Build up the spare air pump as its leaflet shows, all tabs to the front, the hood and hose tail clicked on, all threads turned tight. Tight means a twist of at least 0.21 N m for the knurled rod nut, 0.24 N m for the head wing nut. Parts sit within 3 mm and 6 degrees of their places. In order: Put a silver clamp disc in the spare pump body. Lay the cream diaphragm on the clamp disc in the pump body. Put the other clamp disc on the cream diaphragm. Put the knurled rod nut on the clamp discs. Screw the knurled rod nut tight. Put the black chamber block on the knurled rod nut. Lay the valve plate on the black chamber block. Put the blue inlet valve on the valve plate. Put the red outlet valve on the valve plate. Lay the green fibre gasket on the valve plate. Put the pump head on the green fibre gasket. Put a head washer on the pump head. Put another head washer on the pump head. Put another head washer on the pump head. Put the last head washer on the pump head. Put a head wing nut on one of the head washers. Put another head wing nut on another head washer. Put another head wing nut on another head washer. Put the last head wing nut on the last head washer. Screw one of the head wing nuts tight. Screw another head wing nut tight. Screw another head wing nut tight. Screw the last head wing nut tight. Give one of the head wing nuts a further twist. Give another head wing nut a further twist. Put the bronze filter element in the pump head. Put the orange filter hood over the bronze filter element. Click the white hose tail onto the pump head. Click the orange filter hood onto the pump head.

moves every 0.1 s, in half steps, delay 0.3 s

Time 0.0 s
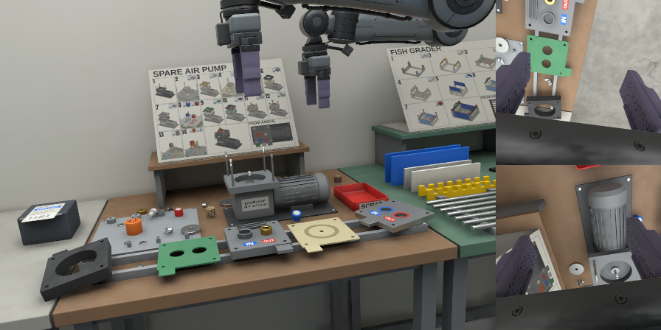C514 R549536536500600500517500401094e639491545 L502516440500600500517500401094e589485426

hold
R490494501501498504500
R474484501502496512500
R450464503501492523500
R426444503501488536500
R409428501504484544500
R408414500505482549500
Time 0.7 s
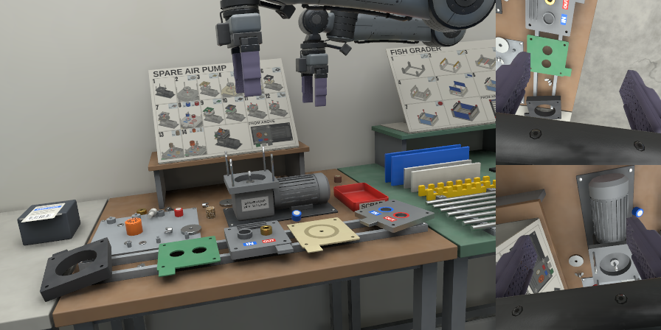C514 R545534536494600501519502402094e638492546 L502516440500600500517500401094e589485426

R414408497503484547500
R424408494504484544500
R442424494504486536500
R462446496504490526500
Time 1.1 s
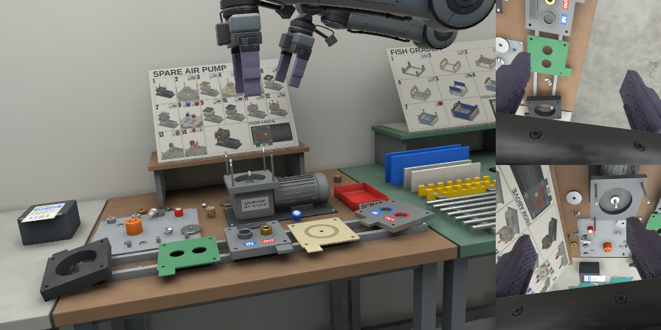C514 R528519537465594501527511404094e634493548 L502516440500600500517500401094e589485426

R480470498502494514500
hold
R499498498
hold
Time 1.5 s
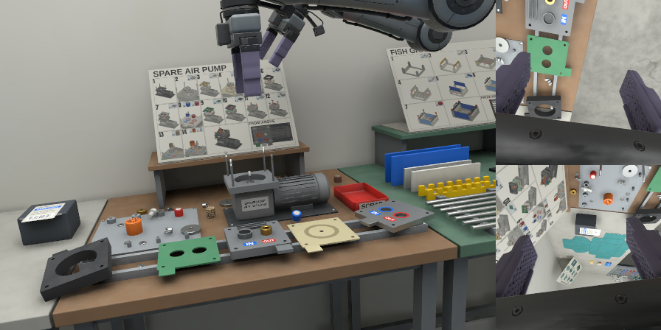C514 R515503535442581498533522408094e630494548 L502516440500600500517500401094e589485426

hold
L499500498498502501500
L490496495495506504500
L478490490491512511500
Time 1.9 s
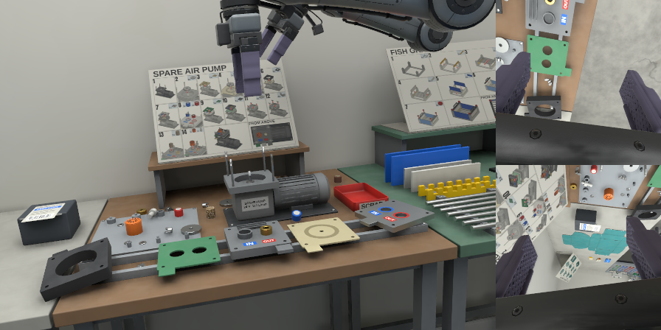C514 R514501535440580498533523408094e629494547 L502516440500600500517500401094e589485426

L464482483484522519500
L453474479478532524500
L445468479471542528500
L439466481466552531500
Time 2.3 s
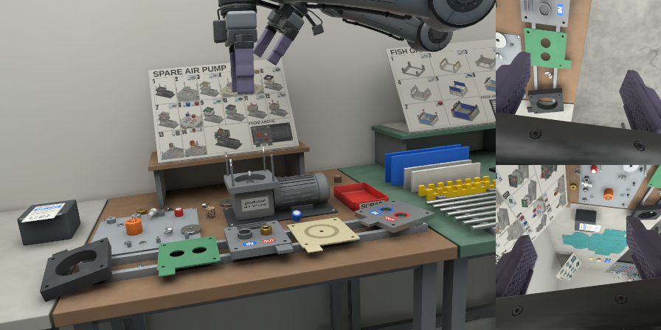C514 R514501535440580498533523408094e629494547 L499515438494600495510495401094e588484424

L439464484462560530500
L444466490458568528500
L453478498453576525500
L470496499449582517500
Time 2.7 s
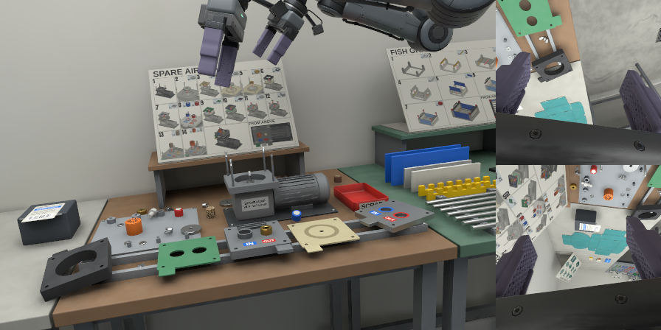C514 R514501535440580498533523408094e629494547 L488509434472594480483475405094e585482413

L483504499451582510500e490456406
L493504498458578509500e489444404
R500500500 L509508492464576504500e495434402
L534526479468572493500e503428405
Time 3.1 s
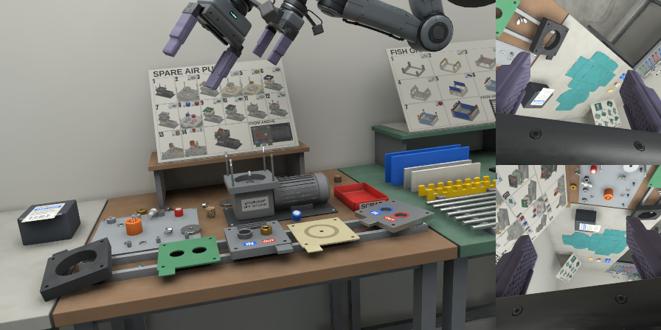C514 R514501535440580498533522408094e629494547 L477504433440576475441437450094e581476395

L558546461469568482500e511424409
L584560439471560472500e520424412
L606568420476550465500e527426421
L624568405481542459500e537428426
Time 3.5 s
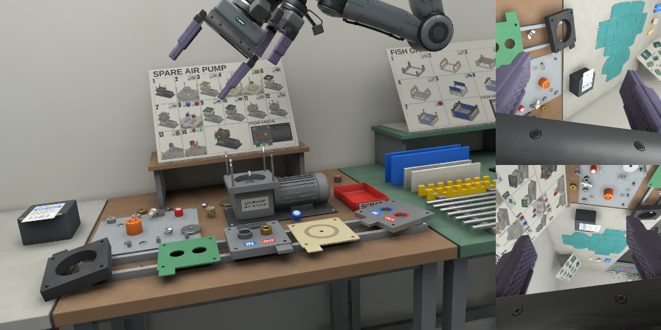C514 R514501535440580498533522408094e630494546 L482508430431572492428431507094e580461374

L634560396484534453500e542432435
L640550396488524452500e543438445
L639538405492516454500e542442454
L636526416495512457500e544454462
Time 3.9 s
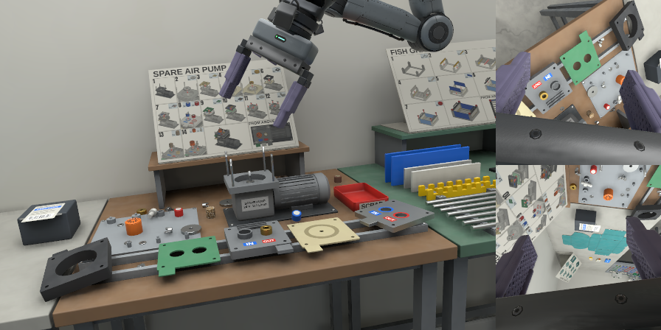C514 R514501535440580498533522408094e630494546 L506523411451587500422457546094e586445355

L623516429497508463500e541462471
L605510444500504469500e534472479
L581504460502500475500e527480485
L556500473500500482500e515482490
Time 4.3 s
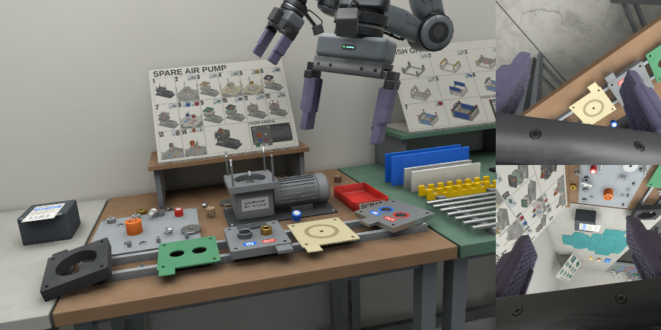C514 R514501535440580498533522408094e630494546 L533530392479598499419483557094e596433345

L531500487499500490500
L510500497
hold
hold
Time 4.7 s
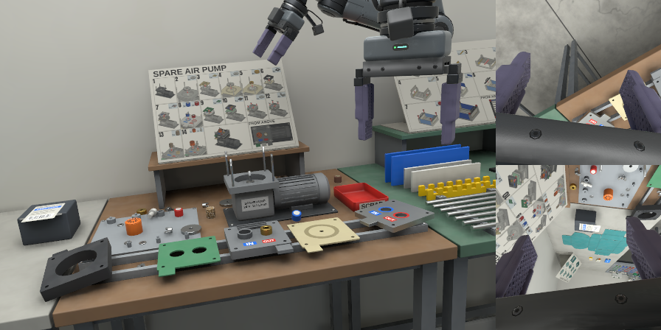C514 R514501535440580498533522408094e630494546 L553531382499600500419499558094e603428341

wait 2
B500501498
B501503494
B502505487
B503508480
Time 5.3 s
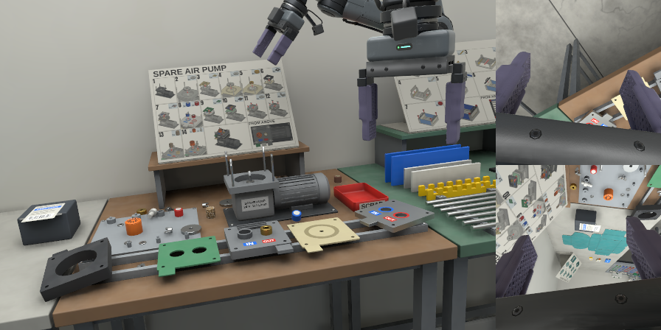C514 R514501535440580498533523408094e630494547 L554531382500600500419500558094e603427341

B504512473
B505515467
B507517460
B508519454
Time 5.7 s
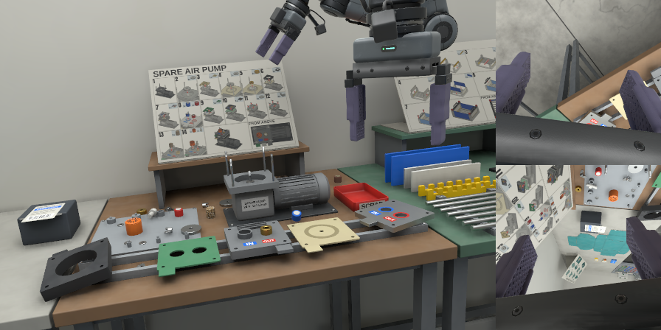C514 R516501538440580501529523407094e632494544 L548531383500600500421500562094e598427339

B508522449
B509524444
B510526439
R498500501501500502500 B511528434
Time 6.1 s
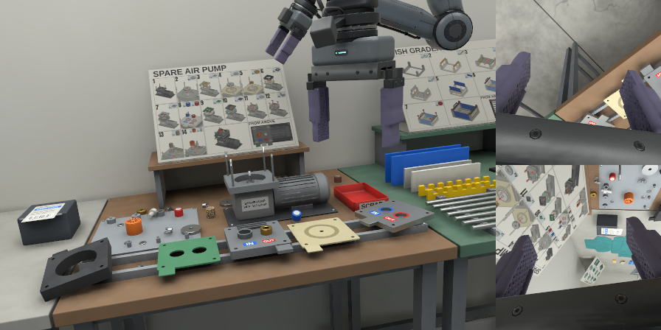C514 R522501543440580507518522404094e637494536 L536531386500600500429500570094e579427337

R500500500 B512529430
B513531427
B514532424
B514533421
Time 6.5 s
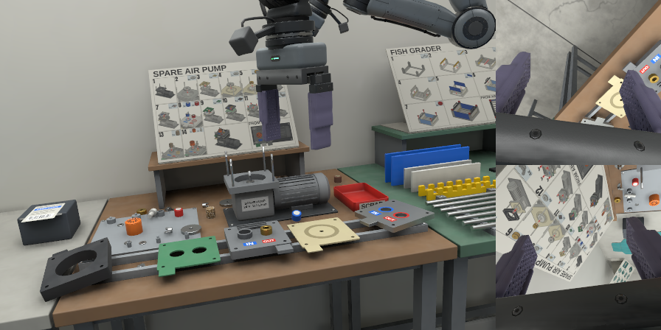C514 R532501550442579518500523403094e645494522 L517531393500600500443500582094e550427337

B514534420
B514534419
B514534418
B515535417
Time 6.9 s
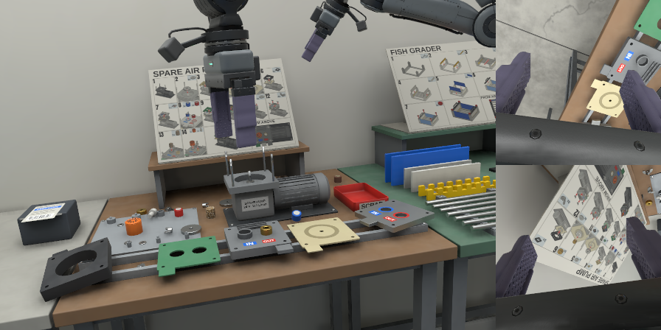C514 R549501557449579533475523406094e650494503 L493531409500600500467500594094e514427345

B515535418
B514534419
B514533421
B514532423
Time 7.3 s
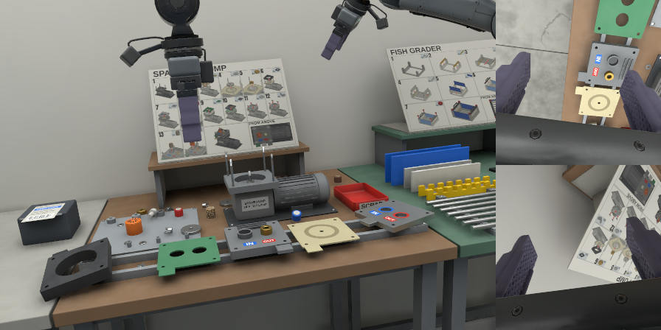C514 R566501559459579545452523416094e650494482 L474531430500600500492500600094e479427363

L500500500500500500500 B513531425
B512530428
B511529433
B511527437
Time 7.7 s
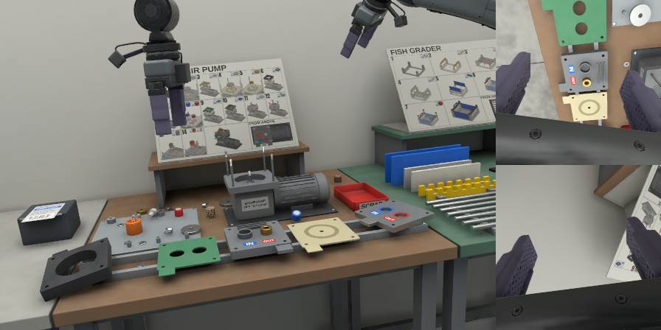C514 R582501558471579554433523430094e645494461 L462531455500600500516500599094e450427388

B510525441
B509522446
B508520452
B507518458
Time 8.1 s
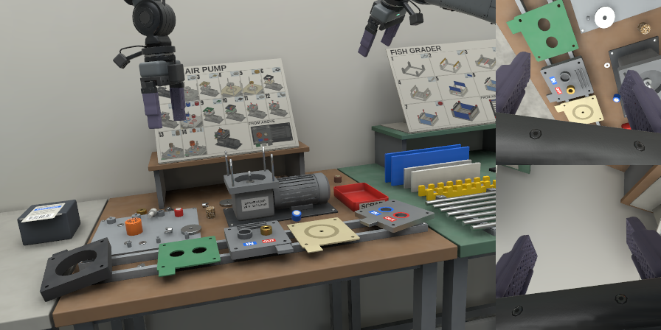C514 R595501553483579558420523445094e637494445 L457531476500600500536500593094e431427415

B505515464
B504513471
B504510477
B503507483
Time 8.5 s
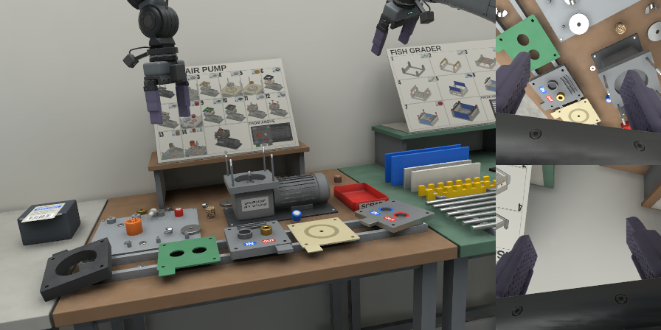C514 R604501548491579560413523457094e629494435 L456531492500600500549500587094e421427437

B501504490
hold
hold
hold
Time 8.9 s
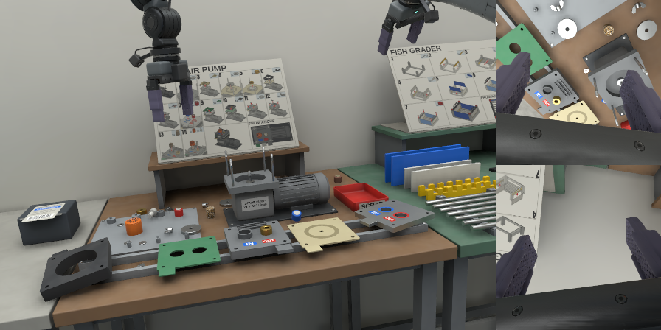C514 R607501546495579561410523463094e625494431 L456531500500600500554500584094e417427448

hold
hold
R500504500 L500504500
R500516500e500516500 L500516500e500516500
R500528500e498532501 L500528500e500530500
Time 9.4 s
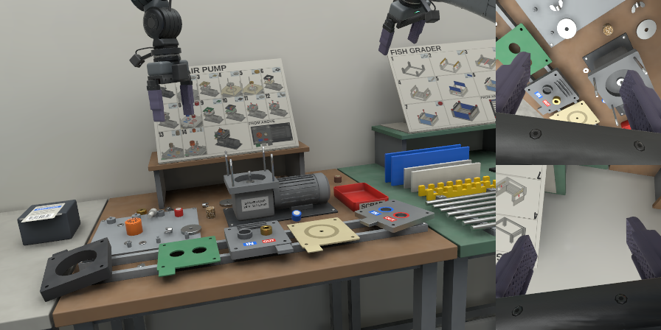C514 R607501545495579561410523463094e625494430 L456531500500600500555500584094e417427448

R500540500e500540500 L500538500e500540500
R500548500e503538497 L500548500e501544502
R502548499e502540496 L502550499e501544502
R502544499e500540497 L500546500e501542502
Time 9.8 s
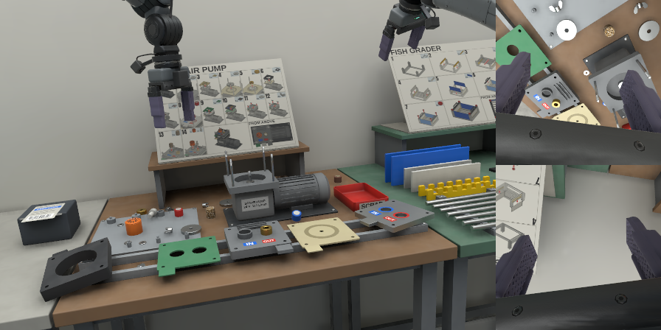C514 R607506545495579561410523463094e625497430 L456536500500600500555500584094e417431449

R498542501e502540499 L500540503e500540500
R500540500e503540500 L500538500e500540500
R500540500e500540500 L500538500e500540500
R500540500e500540500 L498538501e500540500
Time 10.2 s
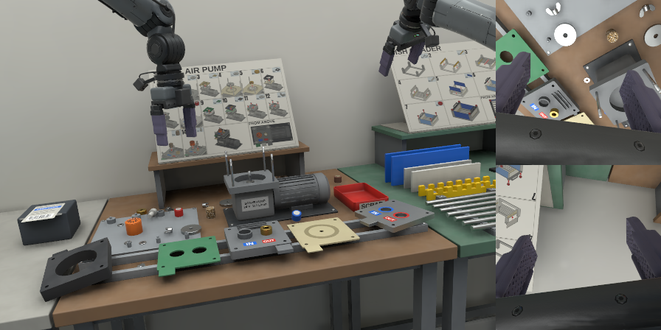C514 R607516545495579561410523463094e625506430 L456547500500600500555500584094e417440449

R500538500e498540501 L500538500e500540500
R500538500e498540501 L500540500e500540500
R500538500e500540500 L500540500e500540500
R500538500e500540500 L500538500e500538500
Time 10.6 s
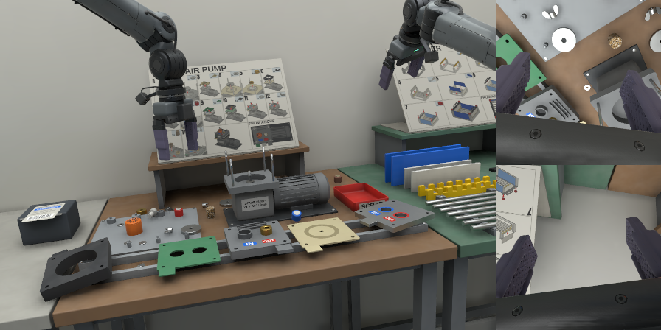C514 R608524546495579561410523463094e626515430 L456554500500600500555500584094e417449449

R500534500e498540501 L500534500e499536498
R500528500e495542504 L500528500e497534497
R500516500e497528505 L500516500e499522498
hold
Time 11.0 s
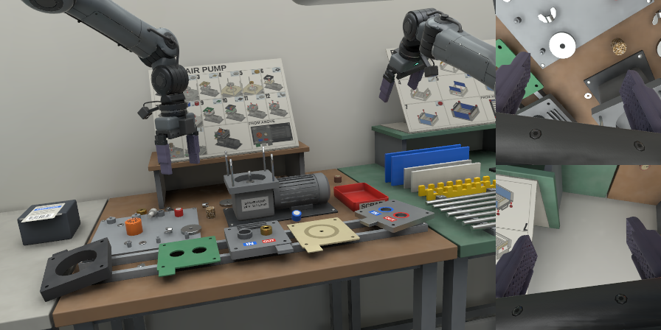C514 R607534546495579561410523463094e625524430 L456564500500600500555500584094e417458449

hold
hold
hold
hold
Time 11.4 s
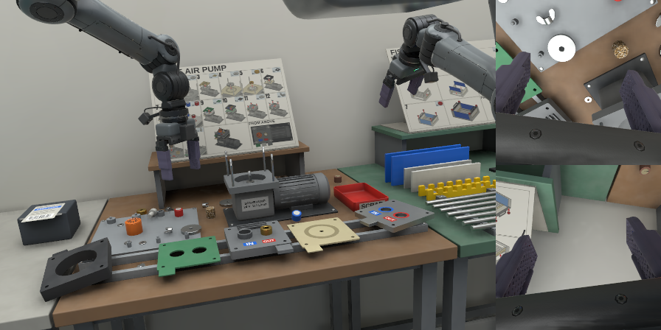C514 R607537546495579561410523463094e625530431 L456567500500600500554500584094e417463448

L503510492500502500474
L506522482500504500500
L508544472500506500500
L510562468500506500500
L511576470500506500500
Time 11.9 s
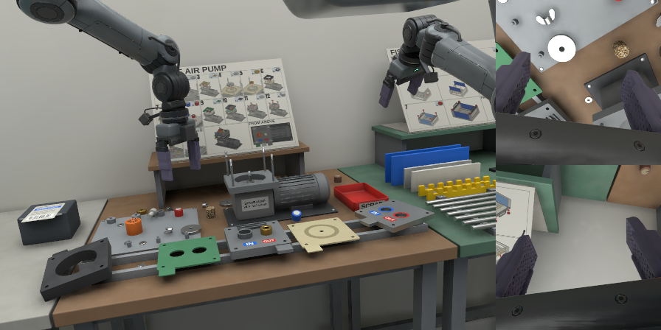C514 R607537546495579561410523463094e625530430 L456567500500600500555500584094e417463448

L506576476
L504558486500502500500
L502538490500502500500
L502518496
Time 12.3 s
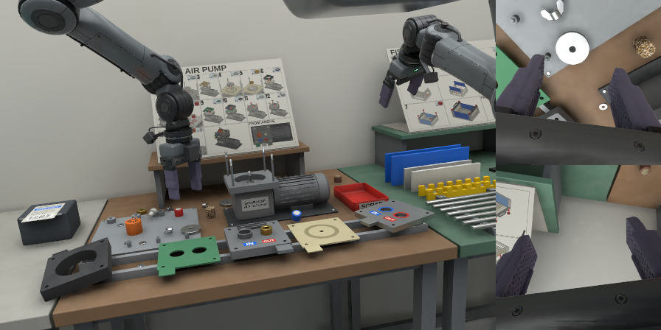C514 R607537545496579561410523463094e625530430 L458581493500600500559500581068e418469448

hold
L498500501
hold
L500502500
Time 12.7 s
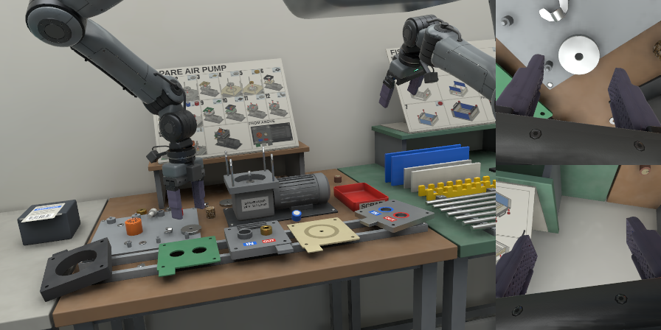C514 R607537546496579561410523463094e625530430 L459590490500600500560501580068e419473449

L500516500
L500532500502500499500
L500542500
L500544500
L501534502
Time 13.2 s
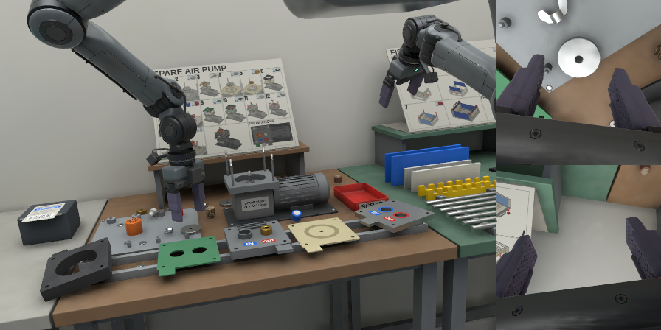C514 R607537545495579561410523463094e625530430 L459592490500600500560500580068e420474449

L500520500
L500508500
hold
hold
